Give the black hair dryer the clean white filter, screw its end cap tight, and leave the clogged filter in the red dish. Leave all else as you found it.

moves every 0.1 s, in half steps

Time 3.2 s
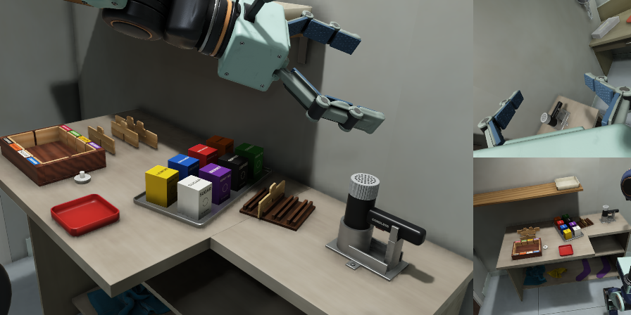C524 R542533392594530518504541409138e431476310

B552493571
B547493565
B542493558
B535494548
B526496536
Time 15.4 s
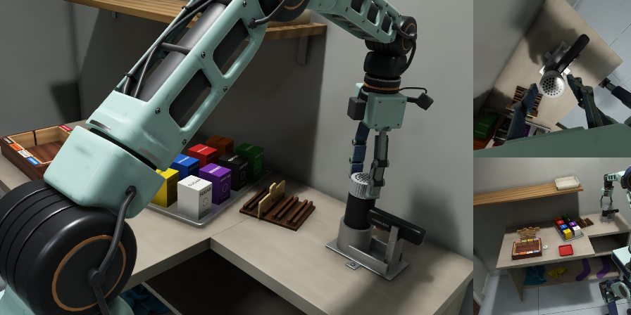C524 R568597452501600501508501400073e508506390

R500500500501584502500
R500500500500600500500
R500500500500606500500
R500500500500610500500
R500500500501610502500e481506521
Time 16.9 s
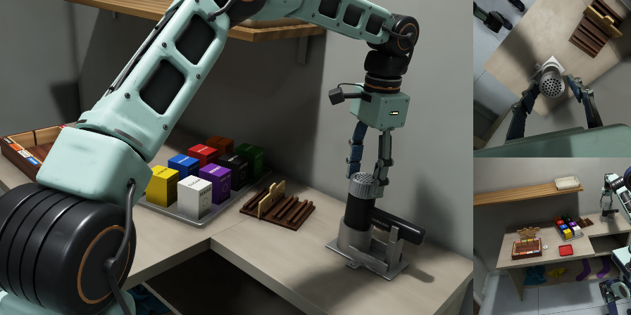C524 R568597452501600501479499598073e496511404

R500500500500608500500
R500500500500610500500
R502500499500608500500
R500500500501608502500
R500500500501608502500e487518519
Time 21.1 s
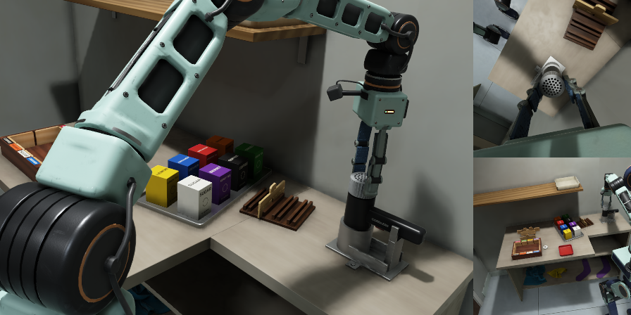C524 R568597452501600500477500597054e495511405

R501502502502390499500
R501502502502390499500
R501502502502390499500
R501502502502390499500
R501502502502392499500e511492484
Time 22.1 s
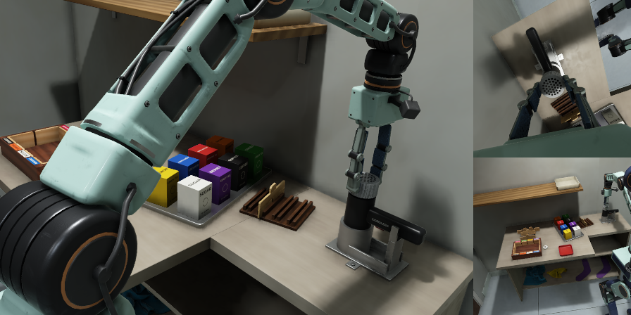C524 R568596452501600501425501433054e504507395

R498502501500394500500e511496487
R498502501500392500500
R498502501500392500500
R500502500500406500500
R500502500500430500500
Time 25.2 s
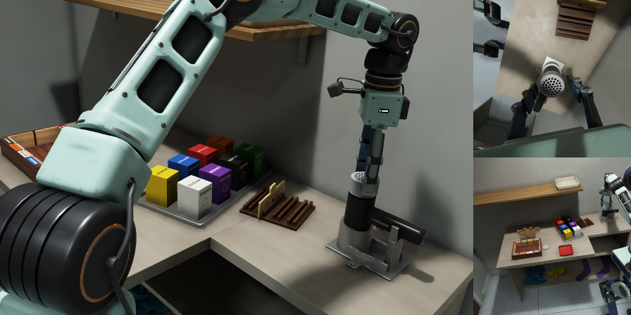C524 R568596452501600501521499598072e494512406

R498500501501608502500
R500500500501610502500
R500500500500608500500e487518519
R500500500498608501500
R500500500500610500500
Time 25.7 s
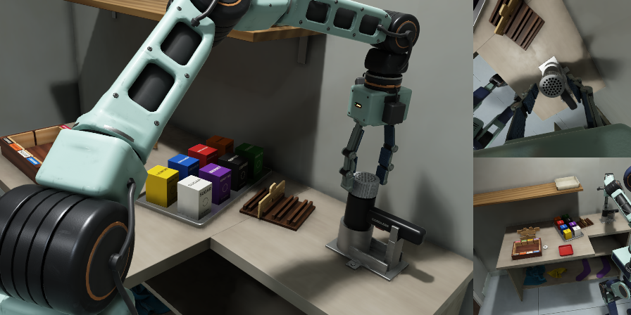C524 R568596452501600501594499533072e491516410

R502500499500610500500
R500498500501610502500
R500500500501606502500e490520517
R500500500500594500500
R500500500500570500500
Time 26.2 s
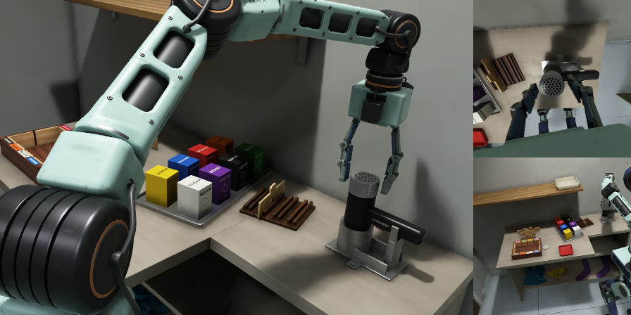C524 R568596452501600501579500439072e489521414

R500500500500542500500
R500500500500518500500
R500502500
hold
hold
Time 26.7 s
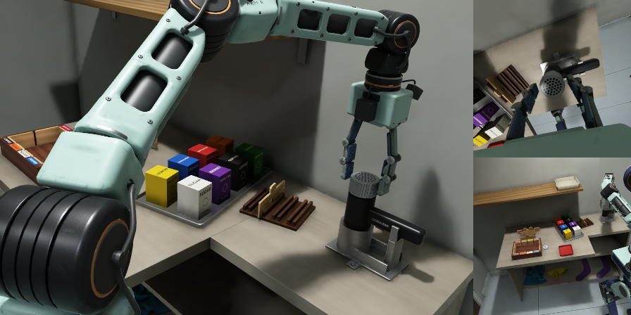C524 R568596452501600501566500425072e488521415

hold
R500502500500500500493
R502506499497500500460
R502506499497500500460
R500502500500500500460
R499500498500500500460
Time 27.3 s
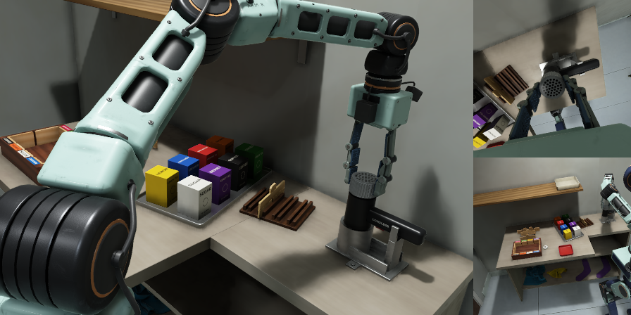C524 R568597452501600500566499425054e488522415

R500500500500500500490
R500500500500500500490
R500500500500494500490
R500500500500470500500
R500500500500444500500
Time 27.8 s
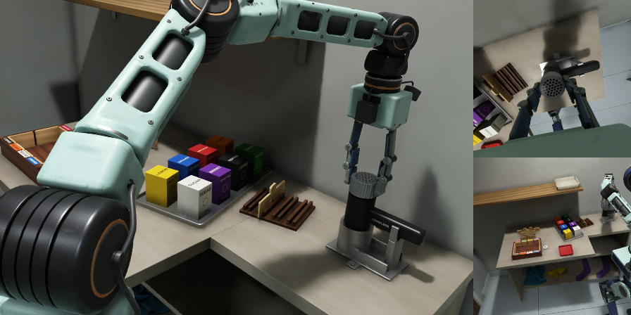C524 R568597452501600500572499431054e488521415

R500500500500418500500
R500500500498400501500
R500500500498392501500e509488488
R499500498498392501500
R499500498498390501500
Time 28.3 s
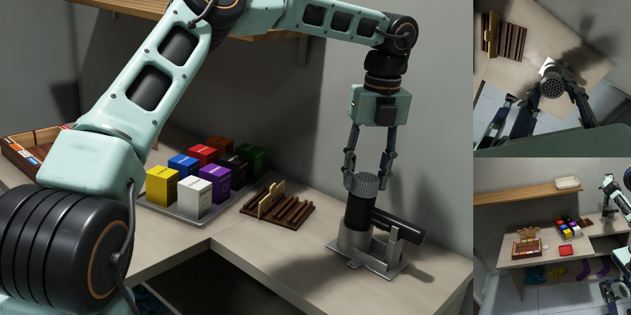C524 R568597452501600501599499516054e490517411

R499500498498392501500
R502500499498392501500
R502500499497392500500e512492489
R502500499497392500500
R502500499497392500500
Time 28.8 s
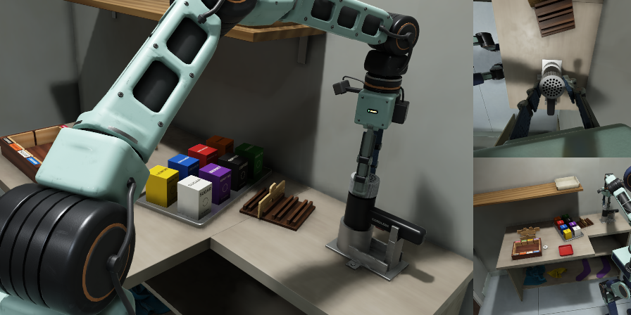C524 R568597452501600501538499593054e493513407

R502500499497390500500
R502500499497392500500
R502500499498390497500e507492490
R500500500498390497500
R500500500498392497500
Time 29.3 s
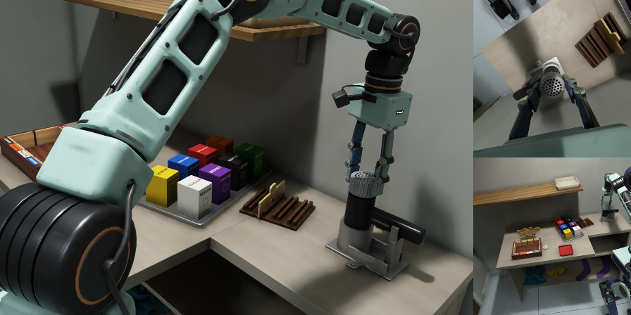C524 R568597452500600501440499580054e497510402

R502502499499390498500
R503502500499392498500
R501502502499392498500
R501502502499392498500
R500502500500392497500e506492488
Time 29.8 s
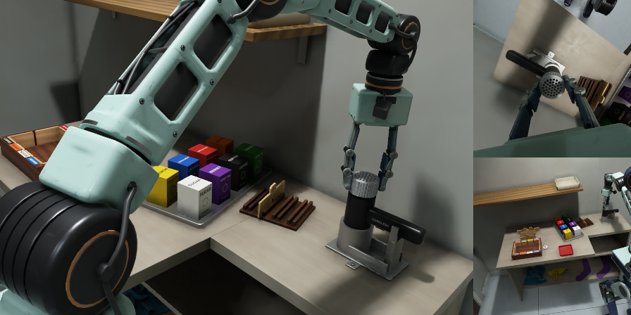C524 R568597452500600500401500490054e502508397

R500502500500392497500
R501502502500392497500
R501502502500390500500
R501502502500392500500
R498502501502390499500
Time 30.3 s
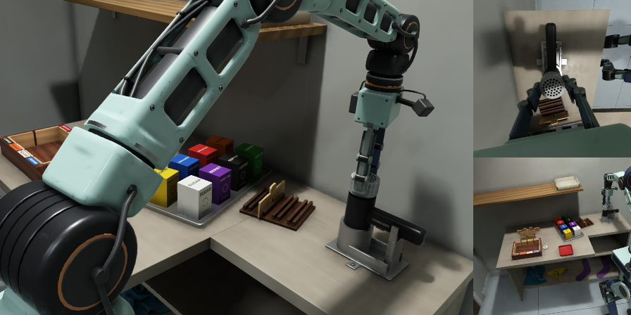C524 R568597452500600500457500410054e506507393

R498502501502396499500
R498502501500418500500e507496492
R498502501500444500519
R498502501500470500500
hold
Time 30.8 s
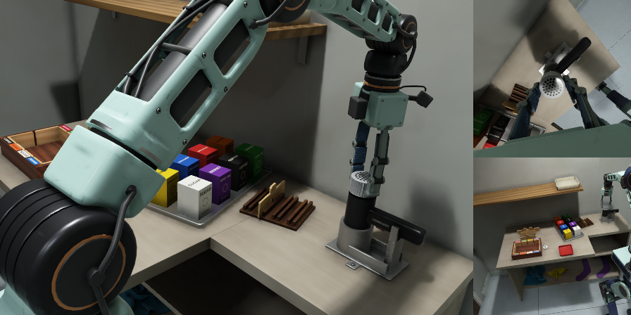C524 R568597452501600500523500403061e508506391

hold
hold
hold
R500500500500506500500
R500500500500530500500
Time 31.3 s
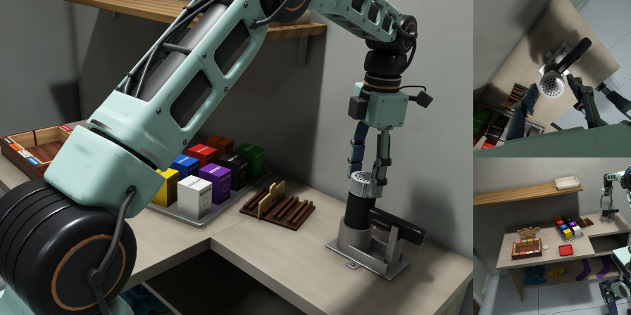C524 R568597452501600500522500402073e508506391

R500500500500556500500
R500500500500582500500
R500500500500600500500
R500500500502608499500
R500500500502608499500
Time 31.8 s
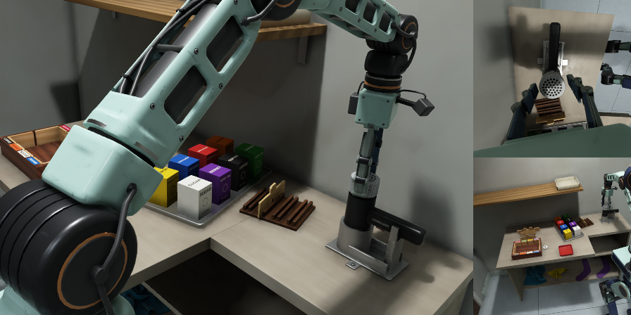C524 R568597452501600500446501416073e505506393

R500498500500608500500e480506520
R500500500500608500500
R500500503500608500500
R500500500500610500500
R500500500500608500500
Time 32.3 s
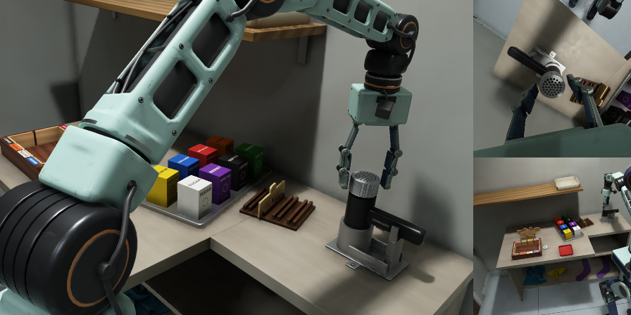C524 R568597452501600500400501503073e501508398

R499500498500608500500
R500500500502610499500
R500500500502608499500e480510520
R500500500500610500500
R500500500500608500500
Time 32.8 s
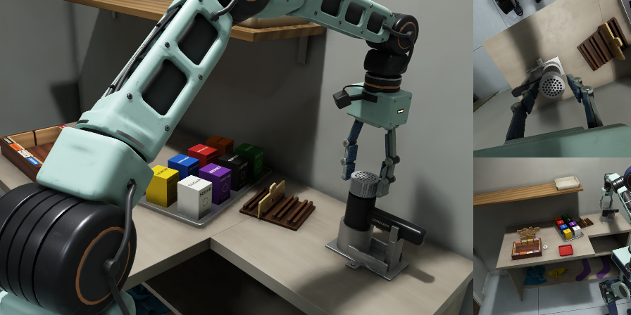C524 R568597452501600500451500587073e496510403

R502500499500610500500
R500500500500608500500
R500500500500608500500
R500500500502610499500
R500500500502606499500e484514519
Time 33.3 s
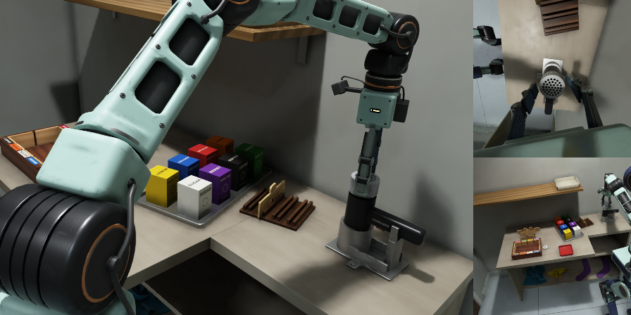C524 R568597452501600500549499587073e493513407

R500500500500610500500
R500500503500610500500
R500498500500608500500
R500500500500608500500
R500500500502610499500
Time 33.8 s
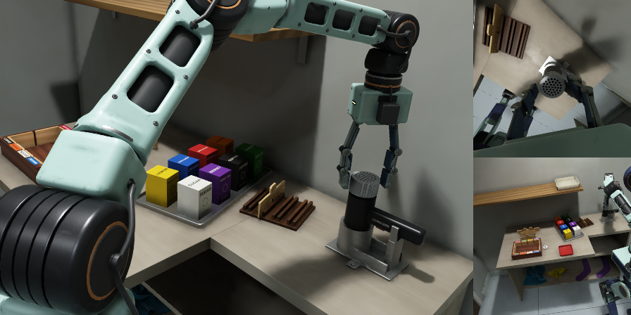C524 R568596452501600500600499502073e491518411

R500500500502608499500e487516517
R500500500500602500500
R500502500500584500500
R500500500500558500500
R500498500500530500500
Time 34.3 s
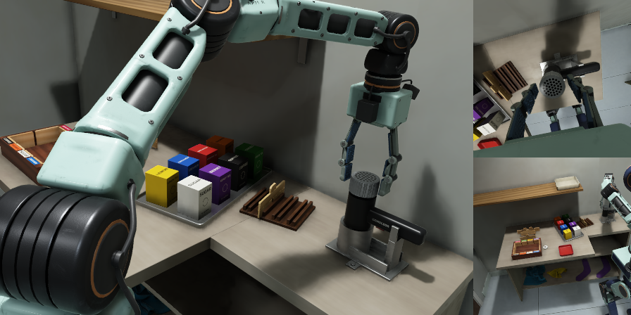C524 R568597452501600500569499428073e488521415

hold
hold
hold
R500500500500500500460
R500500500500500500460
R500500500500500500460
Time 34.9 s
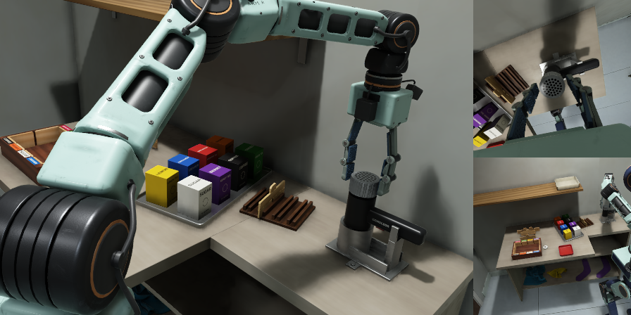C524 R568596452501600500566499425065e488521415

R500500500500500500460
R500500500500500500460
R500500500500500500490
R500502500500500500490
R500502500500500500490
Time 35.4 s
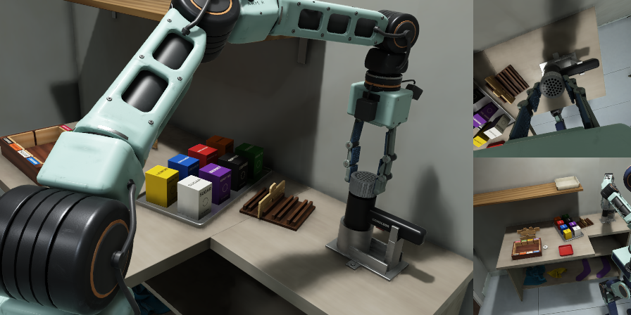C524 R568596452501600500566499425054e488521415

R500502500500484500500
R499502498500456500500
R499502498500428500500e504492495
R500502500500408500500
R500502500498396501500
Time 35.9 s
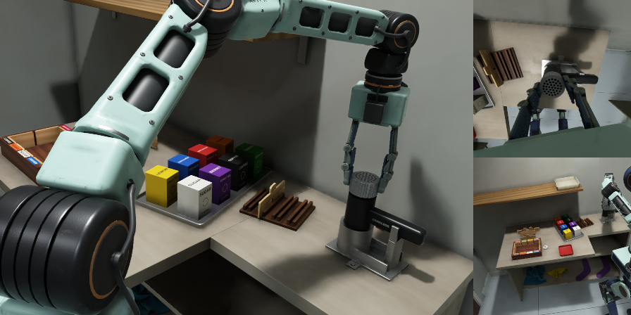C524 R568596452501600500594499465053e489519413

R500502500498392501500
R500502500498390501500
R500502500500390500500e507488490
R500502500500392500500
R500502500498392501500
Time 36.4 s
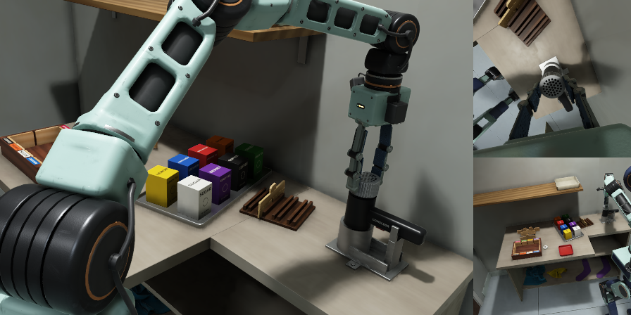C524 R568596452501600501579499562053e492515409

R500502500498390501500
R500502500500392500500
R500502500500392500500
R500502500498392501500
R500502500497390500500e509492488
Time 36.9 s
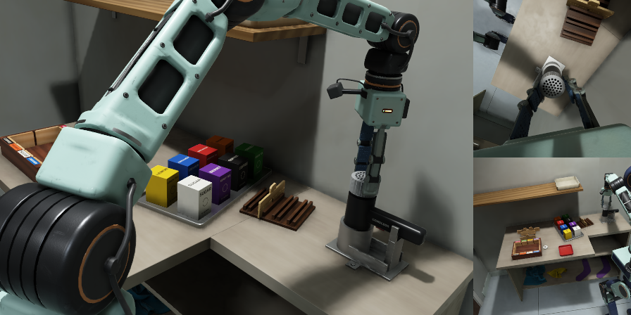C524 R568596452501600500487500599053e496511404

R500502500500390500500
R500502500500390500500
R500502500500390500500
R500502500498392501500
R501502502498392501500e512498489
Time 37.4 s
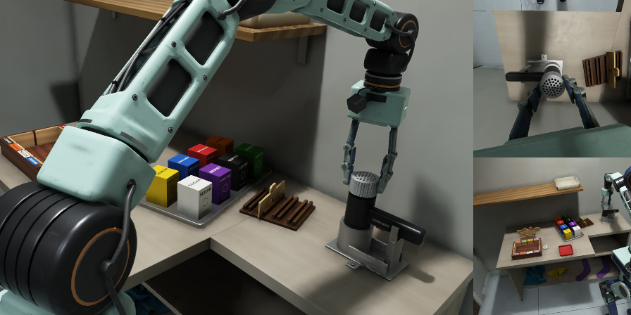C524 R568596452501600500408501540053e499508399

R501502502500390500500
R500502500500392500500
R500502500500394500500
R498500501500392500500
R498500501500392500500
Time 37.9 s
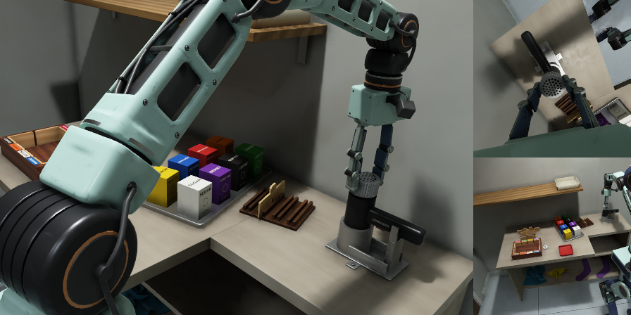C524 R568596452501600500418501442053e503507395

R498500501500390500500
R501500502500390500500e513498488
R500500500498392501500
R498500501498408501500
R500500500500428500500
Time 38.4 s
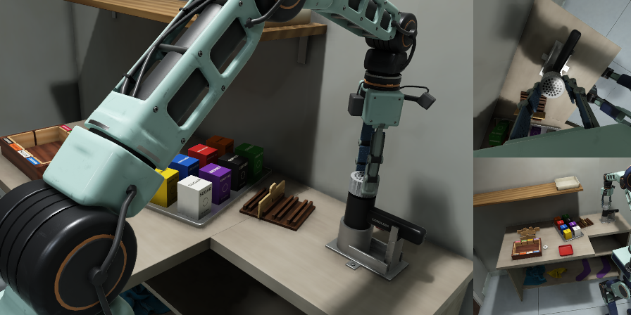C524 R568596452501600500504500400053e507506391

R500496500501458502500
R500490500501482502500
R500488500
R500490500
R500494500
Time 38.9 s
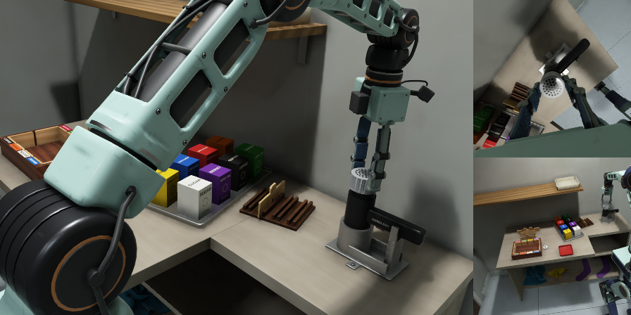C524 R568594452501600500523500403053e508506390

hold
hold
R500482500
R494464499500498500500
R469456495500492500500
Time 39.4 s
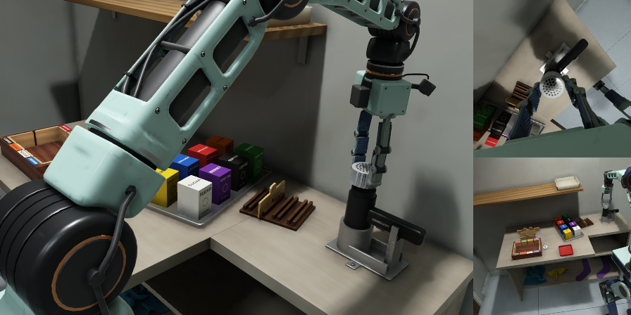C524 R568590452501600501523500403054e507504389

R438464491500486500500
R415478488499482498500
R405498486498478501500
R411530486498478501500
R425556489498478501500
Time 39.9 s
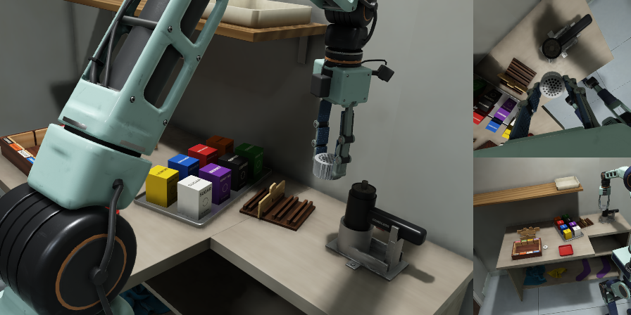C524 R546588449501600501540500408054e495492382

R443580490500478500500e482494503
R462590493501478502500
R478598497501478502500
R489602498500478500500
R494598499500478500500
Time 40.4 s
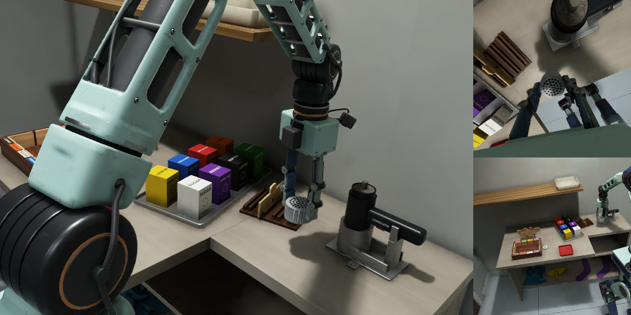C524 R537613447501600500558500419053e496495385

R500588500502482499500
R500572500502488499500e532528516
R500552500500494500500
R500530500500498500500
R500516500500500500519e512508499
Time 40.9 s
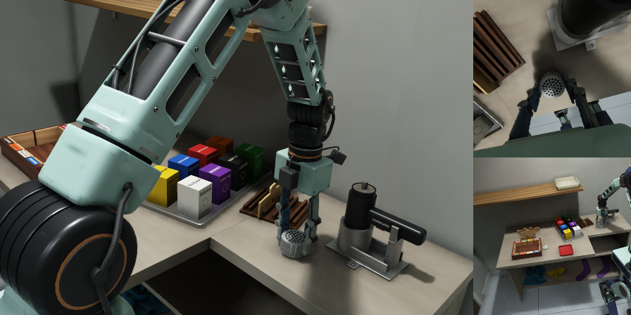C524 R537630448501600501566500425053e502502390

R499506498
hold
R500500500
hold
hold
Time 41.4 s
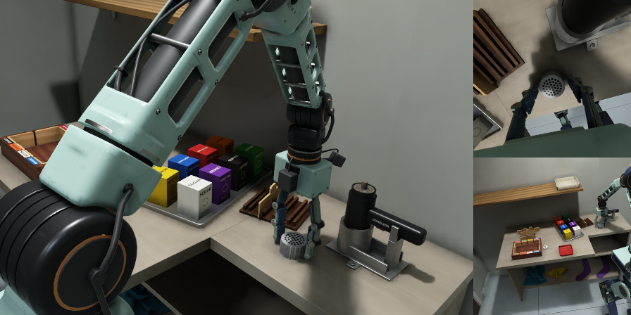C524 R536631447501600500566500425073e503502390

R500478500
R500456500502500499500
R501436502510498490500
R501428502517496483485
R503422500522496476500
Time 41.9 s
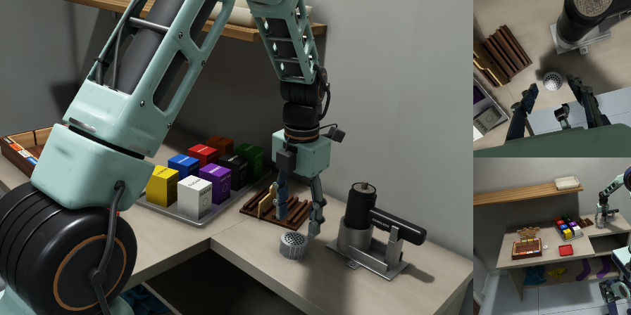C524 R537616448510599510567500426071e497494383

R507422502525498474500
R508426501525498474500
R513426501527496473500
R518426501527496473500
R527428500525496474500
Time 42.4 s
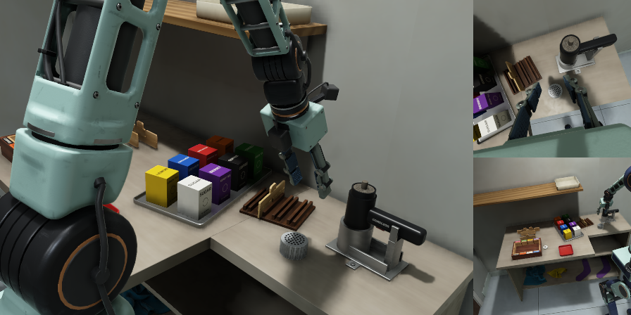C524 R541595448534587535570501428058e481481366

R539436499524496472500
R550448498524498472500
R547470500522498479500
R542492499517498485500
R539500499512498486500
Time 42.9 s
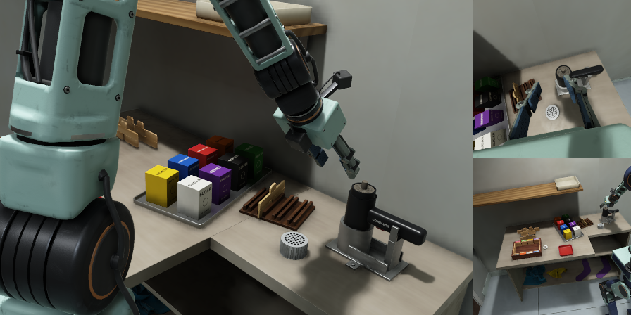C524 R552587447548571551572501431058e472479364

R540496498514498485500e476512548
R548496497514500485500e489514546
R548500494511500487500e498516544
R532500496
R518500497
